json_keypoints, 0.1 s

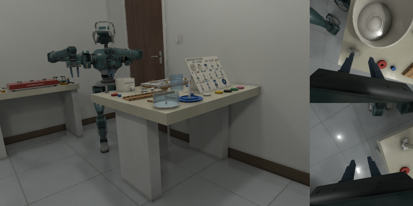R 441 -330 912, 0 0 -100, -15 99 0, 36. L 452 -36 890, 0 1 -100, 90 43 0, 44. Base. Camera 2368 -302 1055, -92 31 -22, 33 94 -6
{"right": {"points": [440.6, -330.3, 1031.8, 444.8, -357.9, 911.8, 436.3, -302.3, 911.8]}, "left": {"points": [451.9, -36.6, 1010.3, 481.0, -21.8, 890.4, 423.0, -49.6, 890.1]}, "base": [0.0, 0.0, 0.000]}

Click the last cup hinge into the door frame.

{"right": {"points": [440.6, -330.1, 1031.6, 444.8, -357.7, 911.6, 436.3, -302.1, 911.7]}, "left": {"points": [442.3, -76.5, 983.2, 473.1, -65.5, 863.4, 412.8, -87.7, 863.1]}, "base": [-0.1, 0.2, 0.000]}
